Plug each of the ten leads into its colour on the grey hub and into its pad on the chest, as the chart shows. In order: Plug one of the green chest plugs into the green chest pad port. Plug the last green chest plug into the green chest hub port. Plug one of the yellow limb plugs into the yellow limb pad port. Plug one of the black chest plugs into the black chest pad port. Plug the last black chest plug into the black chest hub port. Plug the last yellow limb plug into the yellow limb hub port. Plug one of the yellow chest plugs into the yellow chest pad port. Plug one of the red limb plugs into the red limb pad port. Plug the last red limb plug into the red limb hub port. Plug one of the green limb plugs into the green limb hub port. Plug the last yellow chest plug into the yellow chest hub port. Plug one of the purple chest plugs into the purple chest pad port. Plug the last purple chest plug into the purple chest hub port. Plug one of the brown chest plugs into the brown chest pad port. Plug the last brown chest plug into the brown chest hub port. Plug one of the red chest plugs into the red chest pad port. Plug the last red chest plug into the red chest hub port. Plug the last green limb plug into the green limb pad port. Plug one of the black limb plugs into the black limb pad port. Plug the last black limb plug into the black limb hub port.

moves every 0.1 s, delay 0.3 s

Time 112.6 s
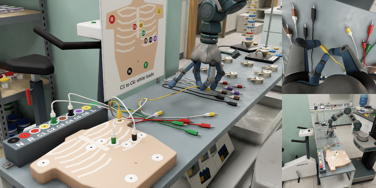C522 R554595504493600498406492467145t500455658i510500654m500618643r490500655e595492456

Rt500511501
Rt500513500
Rt500507500
hold
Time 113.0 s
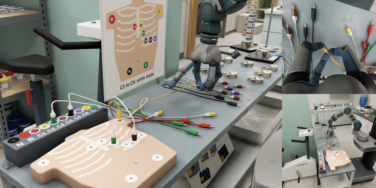C522 R554595504493600498406492467131t500468661i510500654m500618643r490500655e595492456

hold
hold
hold
hold
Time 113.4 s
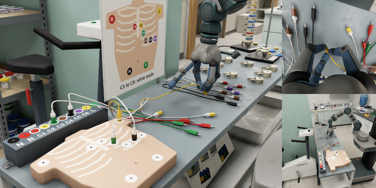C522 R554595504493600498406492467126t500474662i510500654m500618643r490500655e595492456

hold
hold
hold
hold
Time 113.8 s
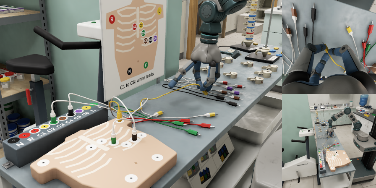C522 R554595504493600498406492467126t500474662i510500654m500618643r490500655e595492456

hold
hold
hold
hold
